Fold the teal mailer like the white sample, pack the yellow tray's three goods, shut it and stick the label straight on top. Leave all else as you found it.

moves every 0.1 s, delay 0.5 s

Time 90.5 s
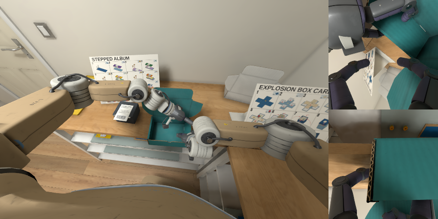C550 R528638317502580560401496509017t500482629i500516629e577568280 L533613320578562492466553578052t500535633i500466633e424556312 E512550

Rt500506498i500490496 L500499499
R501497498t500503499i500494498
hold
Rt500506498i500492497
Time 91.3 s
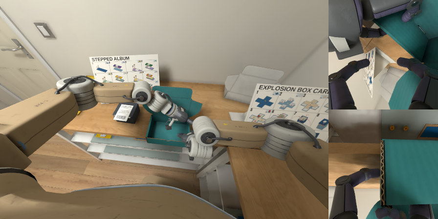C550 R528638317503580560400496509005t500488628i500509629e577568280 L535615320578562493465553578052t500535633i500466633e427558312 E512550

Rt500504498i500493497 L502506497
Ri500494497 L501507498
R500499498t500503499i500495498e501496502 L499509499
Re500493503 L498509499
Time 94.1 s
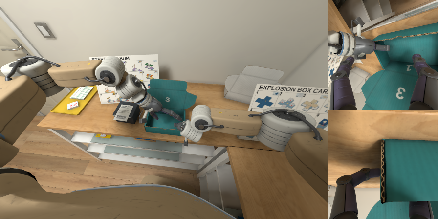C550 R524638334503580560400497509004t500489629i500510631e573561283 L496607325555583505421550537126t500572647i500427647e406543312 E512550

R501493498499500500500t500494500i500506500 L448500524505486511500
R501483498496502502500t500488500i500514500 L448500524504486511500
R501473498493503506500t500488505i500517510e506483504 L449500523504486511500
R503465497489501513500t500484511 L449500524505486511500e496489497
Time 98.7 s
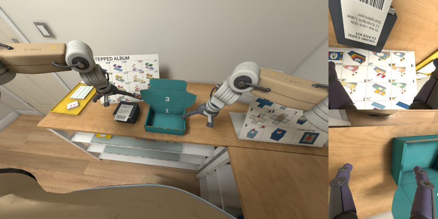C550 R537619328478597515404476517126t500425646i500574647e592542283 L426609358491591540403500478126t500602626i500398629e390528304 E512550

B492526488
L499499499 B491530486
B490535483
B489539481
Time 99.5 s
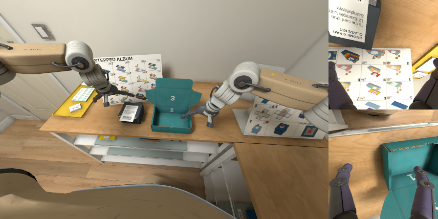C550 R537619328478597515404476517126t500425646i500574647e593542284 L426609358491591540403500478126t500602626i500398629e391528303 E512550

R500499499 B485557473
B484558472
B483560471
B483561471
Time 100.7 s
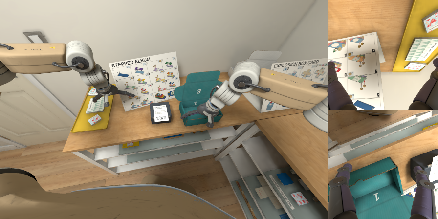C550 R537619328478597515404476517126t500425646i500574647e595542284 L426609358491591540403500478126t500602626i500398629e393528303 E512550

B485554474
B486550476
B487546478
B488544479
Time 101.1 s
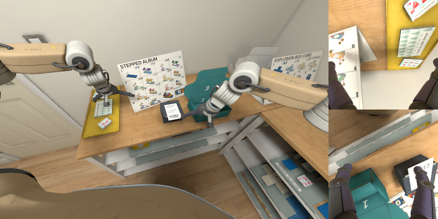C550 R538619328479597515404476517126t500425646i500574647e595542284 L426609358491591540403500478126t500602626i500398629e393528303 E512550

B489539481
B490534484
B491530486
B493525488
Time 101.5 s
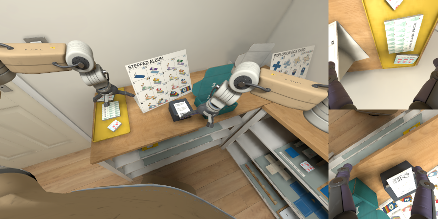C550 R538619328479597515404476517126t500425646i500574647e595542284 L426609358491591540403500478126t500602626i500398629e393528303 E512550

B495519490
B496514493
B497509496
hold
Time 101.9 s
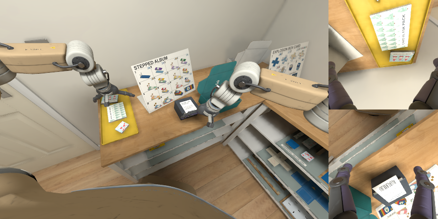C550 R538619328478597515404476517126t500425646i500574647e594542283 L426609358491591540403500478126t500602626i500398629e392528304 E512550

hold
hold
hold
hold
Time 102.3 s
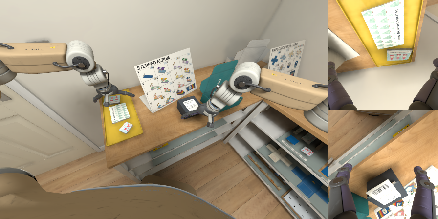C550 R538619328478597514404476517126t500425646i500574647e593542283 L426609358491591540403500478126t500602626i500398629e391528304 E512550

hold
hold
hold
L497501503t500489509i500512507
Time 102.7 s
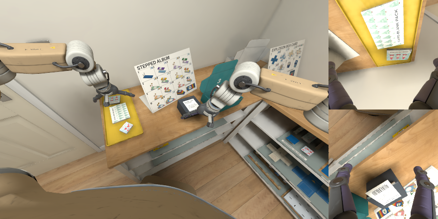C550 R537619328478597514404476517126t500425646i500574647e592542283 L426609358491591540403500478126t500602626i500398629e390528304 E512550

L493505508t500488510i500513508
L489507512t500489509i500512507
L488509514t500488509i500511507
L486510515t500488508i500513508
L486509516t500488508i500512508
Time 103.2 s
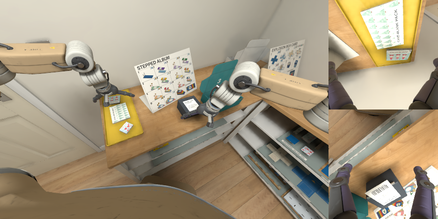C550 R537619328478597515404476517126t500425646i500574647e592542283 L426609358491591540403500478126t500602626i500398629e390528304 E512550

L486510516t500489505i500511506
L487510516t500491503i500510504
L487510515t500497500i500502501
L487509515t500493502i500516505
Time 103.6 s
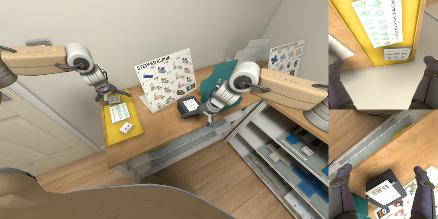C550 R537619328478597515404476517126t500425646i500574647e592542283 L421613363491591539403500478126t500588638i500412638e389530304 E512550

L487509515t500502500i500504500
L487509516t500498500
L487509515t500492502i500510502
L487509515t500498499i500498499
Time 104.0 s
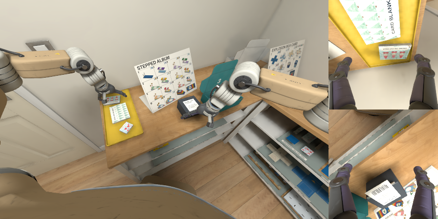C550 R537619328478597515404476517126t500425646i500574647e592542283 L415618371491592539403500478126t500573646i500426646e390534304 E512550

L490508512
L493505508
L496502504
L499498500
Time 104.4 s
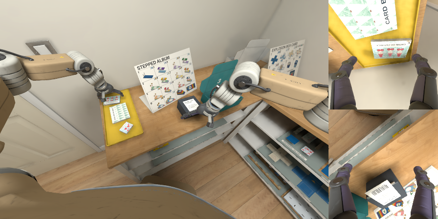C550 R537619327478597515404476517126t500425646i500574647e592542283 L409623378491592539403500478121t500571647i500434647e393537306 E512550

hold
hold
L501498498
hold
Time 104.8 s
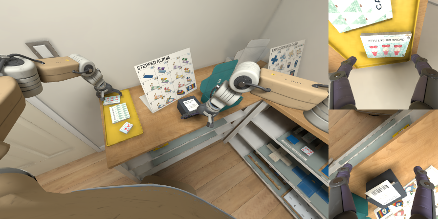C550 R537619327478597515404476517126t500425646i500574647e592542282 L404628384491592539403500478119t500568646i500433647e397541308 E512550

L501504498
L502513498
L502517498
L502513498
L503508498
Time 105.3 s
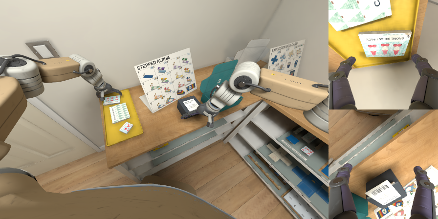C550 R537619327478597515404476517126t500425646i500574647e592542283 L404628385491591540403500478120t500569646i500432647e397541308 E512550

L506503499
L508502500t500499501
L510501500
L510500499t500494502
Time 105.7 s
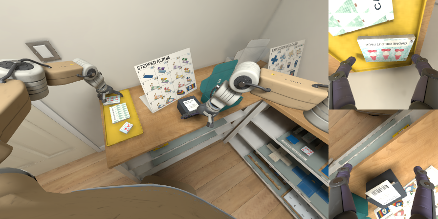C550 R537619327478597515404476517126t500425646i500574647e592542283 L404633385491591539403500478120t500569646i500432647e399544308 E512550

L506499499t500494502
L499498498
L494498497t500500501
L494499496t500501500
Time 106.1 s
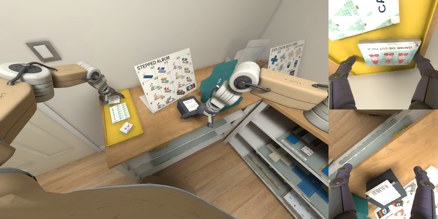C550 R537619328478597515404476517126t500425646i500574647e592542283 L406635385490591540403499477125t500574644i500432647e401546309 E512550

L497500497
L500500498t500496499i500505500
L501500498
Lt500496500i500505500
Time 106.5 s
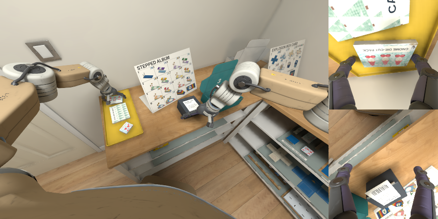C550 R537619327478597514404476517126t500425646i500574647e592542282 L408636386490591539403500478119t500568646i500432647e402547309 E512550

Lt500497500i500506500
Lt500497500i500506500
Lt500497500i500506500
L501495498t500497500i500502501
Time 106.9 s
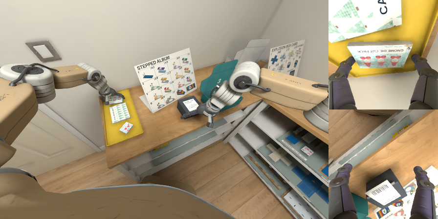C550 R537619327478597515404476517126t500425646i500574647e592542283 L406637385491591540403500478118t500568646i500433647e401547309 E512550

L501488498t500497501i500508502
L501479498t500493502i500515502
L500470498t500489502i500521502e497481500
L505473490500510500500t500488502i500518501
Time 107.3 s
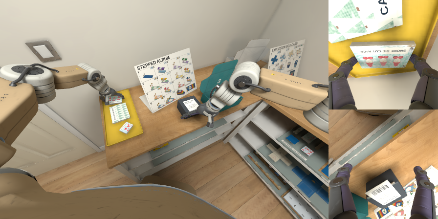C550 R537619327478597515404476517126t500425646i500574647e592542283 L406637385491591540403500478109t500563646i500438646e401547309 E512550

L513487475500528500500t500486502i500518501
L518498465500541500500
L519502462500544500500t500487501
L520502463500545499500
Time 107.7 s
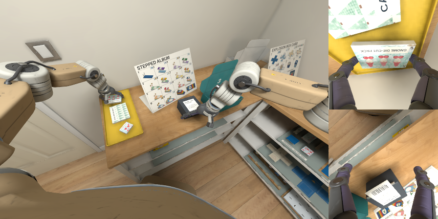C550 R537619327478597514404476517126t500425646i500574647e592542282 L406633385491591540403500478106t500563646i500440647e400544309 E512550

L521502464499544499500e487497489
L519501467499544500500e496495495
L515500473500545500500e502497502
L509499484500535499500e506503505
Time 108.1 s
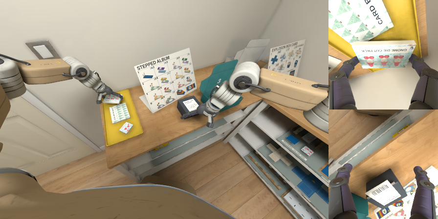C550 R537619327478597514404476517126t500425646i500574647e592542283 L411627377505591541401499513103t500562647i500442647e387538302 E512550

L504500492500517499500e505504504
hold
hold
hold
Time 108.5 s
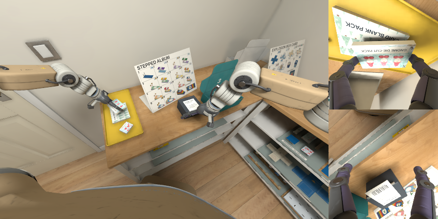C550 R538619328478597514404476517126t500425646i500574647e592542283 L420628361529591529430499572103t500562646i500442647e380536297 E512550

L500504499
L500510498
L500511498
L500508499t500491501i500514501
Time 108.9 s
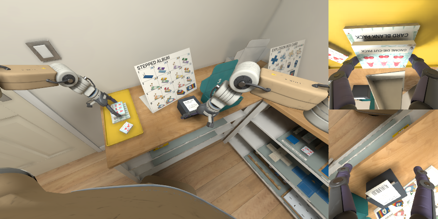C550 R538619328478597515404476517126t500425646i500574647e592542283 L423629357537591518457500590103t500562646i500442647e380536297 E512550

L500504499t500497501i500505501
Lt500501500i500499500
Lt500503500i500497500
Lt500504500i500495500
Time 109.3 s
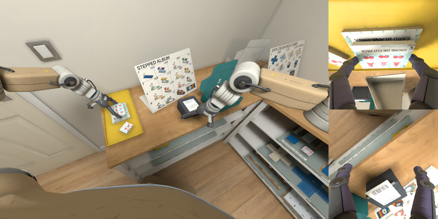C550 R538619328478597514404476517126t500425646i500574647e592542283 L422632357537591518456500590103t500562646i500442647e381538298 E512550

Lt500506500i500490500
L501499498500501501500t500505500i500490500
Li500492499
L501498499500500500500i500499500
Lt500499500i500502500
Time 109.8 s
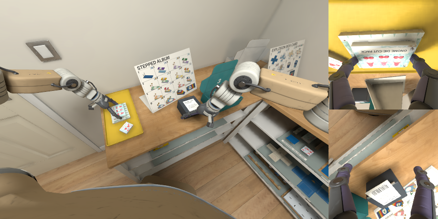C550 R538619328478597515404476517126t500425646i500574647e592542283 L422634357537591518456500590109t500565646i500439647e381539298 E512550

Lt500499500
hold
hold
L501497498
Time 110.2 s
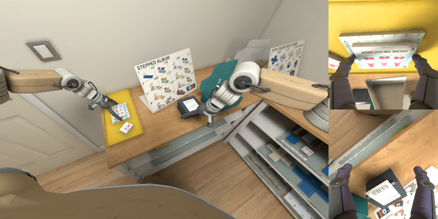C550 R537619328478597514404476517126t500425646i500574647e592542283 L422634357537591518457500590125t500570646i500428646e382539298 E512550

L501495498
L501486499
L502479498500499501500t500495500i500506500
L505484492497494503500t500489500i500512500
L509492486495488505500t500489500i500512500
L514496481494485507500t500492500i500511500
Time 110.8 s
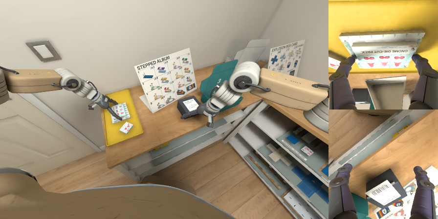C550 R538619328478597515404476517126t500425646i500574647e592542283 L422634357537591518457500590122t500570646i500431647e382539298 E512550

L517497476493485507500t500495500i500512500
L518497474493486507500t500495500i500512500
L518497474493486507500t500494500i500512500
L518498474493485507500t500493500i500505500
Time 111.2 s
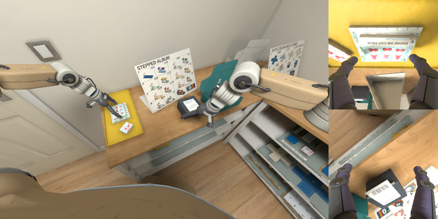C550 R538619328478597515404476517126t500425646i500574647e592542283 L423628355533593517451501587106t500562646i500439647e380536297 E512550

L518498474493485506500t500492500i500504500
L517498474493485506500t500492500
L517497475493485507500t500502500i500505500e525496515
L515497479493485507500t500499500i500511499e527494515
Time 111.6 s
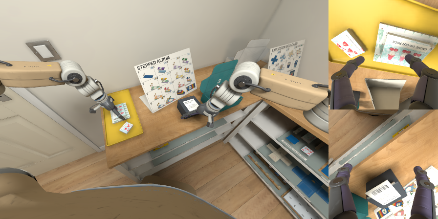C550 R538619328478597514404476517126t500425646i500574647e592542283 L430628345520597514433503574084t500554646i500453647e382534299 E512550

L511498485494486507500t500498500i500501500
L506498492496492504500i500497500
Lt500500499i500497500
Lt500498500i500497500
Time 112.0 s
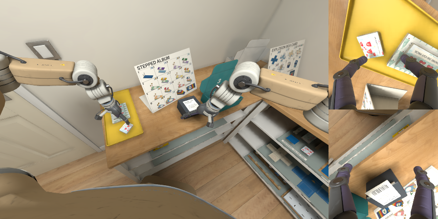C550 R537619328478597514404476517126t500425646i500574647e592542283 L437627334508599507417503556070t500544646i500458647e389533304 E512550

Lt500498500
L500500498
L500509498
L501518498
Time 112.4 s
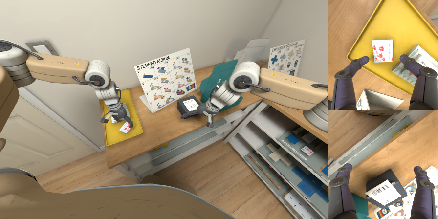C550 R537619328478597514404476517126t500425646i500574647e591542283 L441627329500600501409499542066t500543646i500461647e398531309 E512550

L500520499
L500518499500500500500t500495500i500505500
L500510498
L501503498t500495500i500505500
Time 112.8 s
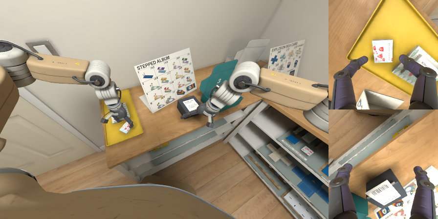C550 R537619328478597515404476517126t500425646i500574647e592542283 L441628329500600500409500542066t500542646i500459647e398532309 E512550

L501500499t500495500i500505500
Lt500495500i500505500
L500499499t500495500i500505500
L500498499t500495500i500505500
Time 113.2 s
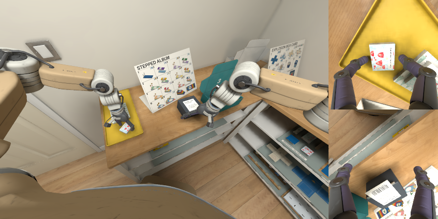C550 R537619328478597515404476517126t500425646i500574647e592542283 L441636329500600500409500542061t500539646i500461647e400537309 E512550

L500492498t500495500i500505500
L500484498t500498500i500503500
L500475499t500494498i500509498
L498470502500497500500t500490497i500516496
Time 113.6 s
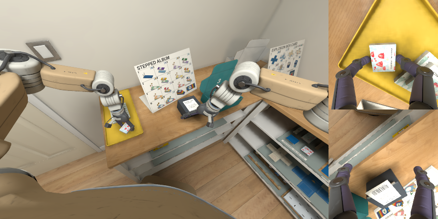C550 R537619328478597515404476517126t500425646i500574647e592542283 L441637329500600500409500542052t500534646i500465646e400538310 E512550

L488478521500483500500t500489497i500518496
L475491540500469500500t500488497i500518496
L470497548500463500500
L469498549500461501500
